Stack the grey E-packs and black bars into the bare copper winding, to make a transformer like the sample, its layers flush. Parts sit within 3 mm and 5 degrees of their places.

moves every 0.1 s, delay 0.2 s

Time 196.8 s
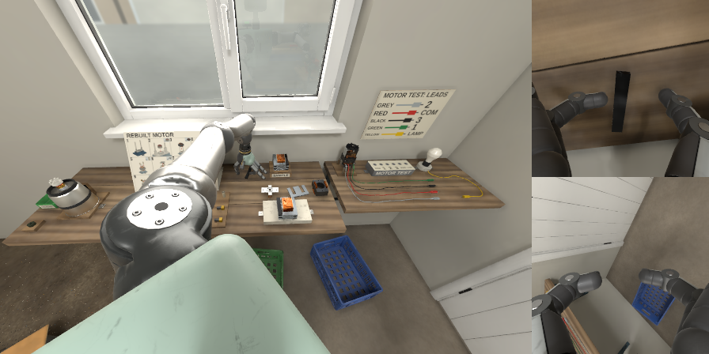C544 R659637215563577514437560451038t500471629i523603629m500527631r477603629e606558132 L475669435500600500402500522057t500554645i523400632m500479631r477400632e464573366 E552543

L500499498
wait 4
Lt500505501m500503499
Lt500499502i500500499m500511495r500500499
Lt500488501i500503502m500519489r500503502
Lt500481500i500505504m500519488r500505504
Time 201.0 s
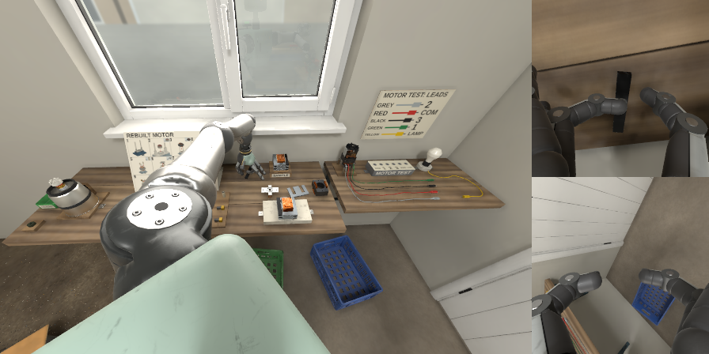C544 R659637215563577514437560451038t500471629i523603629m500527631r477603629e606558132 L476669435500600500402500522015t500532645i523409638m500499622r477410639e463572366 E552543

Li500507503r500503502
Li500505502m500500501r500503501
Li500502501r500502501
Li500503501
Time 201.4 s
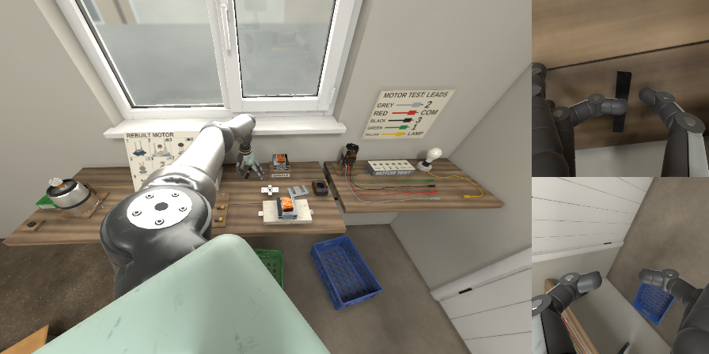C544 R659637215563577514437560451038t500471629i523603629m500527631r477603629e606558132 L476669435500600500402500522015t500531645i523417643m500499621r477414642e463572366 E552543

Lr500503501
Lm500501499r500503501
hold
Lr500503501
Lr500503501
hold
Lm500499500
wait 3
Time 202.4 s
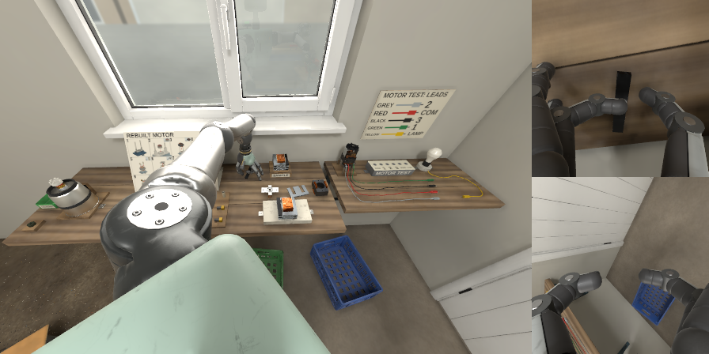C544 R659637215563577514437560451038t500471629i523603629m500527631r477603629e606558132 L475669435500600500402500522014t500531645i523423645m500499622r477422645e463572366 E552543

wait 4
L499501498
L499504497501501501500
L499509497
L499513498
L500513498t500491496m500499501
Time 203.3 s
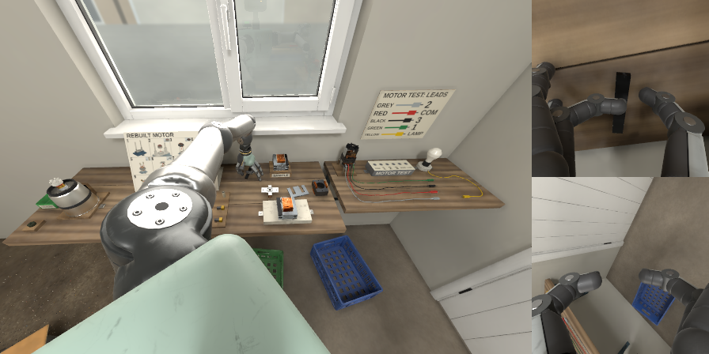C544 R659637215563576514437561451038t500471629i523603629m500527631r477603629e606558133 L475670435499600501403499523014t500531644i523423645m500498622r477422645e462573367 E552543

Lt500495498m500496503
Lt500498499m500494504
Lt500508499i500475484m500487508r500475484
Lt500495489i500473482m500486506r500473482
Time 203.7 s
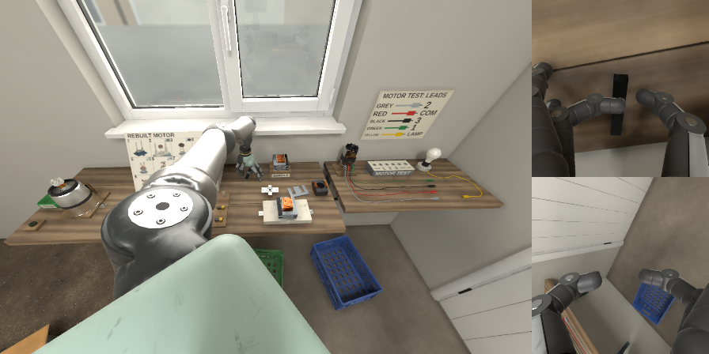C544 R659637216563577514437561451038t500471629i523603629m500527631r477603629e606558134 L475671436499600501402499522012t500526640i523420644m500497623r477420644e465574367 E552543

Lt500495485i500476481m500487504r500475481
Lt500493485i500493494r500493494
Lt500496490i500500499r500501501
L498499498t500499500i500501500
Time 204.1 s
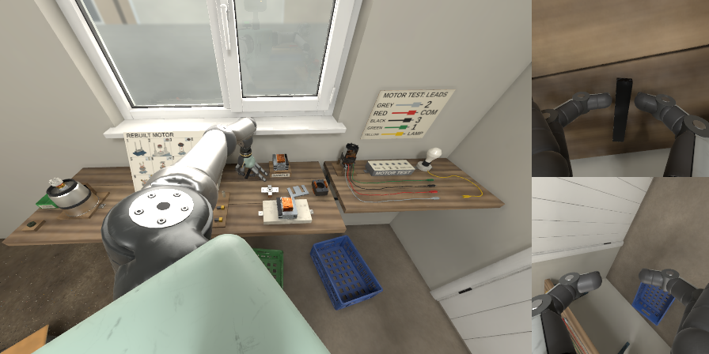C544 R659637215563577514437560451038t500471629i523603629m500527631r477603629e606558133 L475673435499600501403499523023t500523629i523396628m500482630r477395627e465575366 E552543

Lt500500505i500501501m500501501
L500500498t500497505m500504500
L500501498t500496503m500505500
Lt500496501m500505500
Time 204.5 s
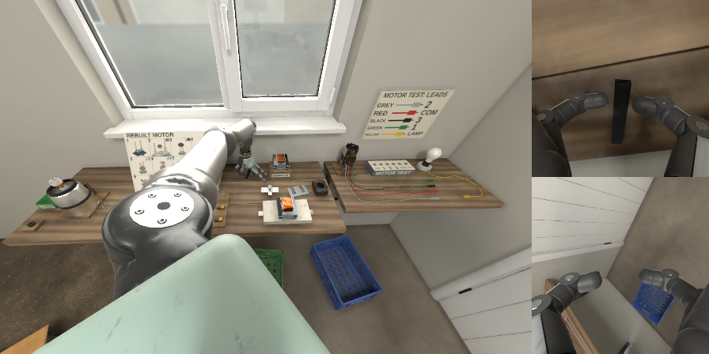C544 R659637215563576514437561451038t500471629i523603629m500527631r477603629e606558132 L475674435499600501403499523024t500521627i523396628m500480630r477397628e465575366 E552543

L499502498t500496501m500504501
Lm500504501
L499501498m500504501
Lt500499499i500501501m500504498r500501501
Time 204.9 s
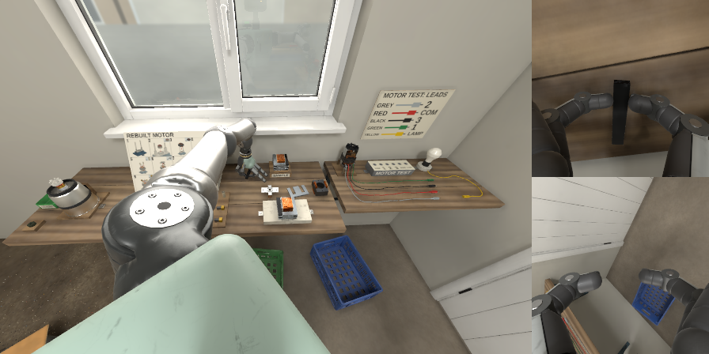C544 R659637215563577514437561451038t500471629i523603629m500527631r477603629e606558133 L475674435499600501403499522015t500517629i523397629m500485630r477397629e465576366 E552543

Lt500494495i500503503m500512492r500504503
Lt500488492i500506505m500520487r500507506
Lt500487492i500508507m500520487
L499498499t500486492i500507506m500522486
L498491499r500506505
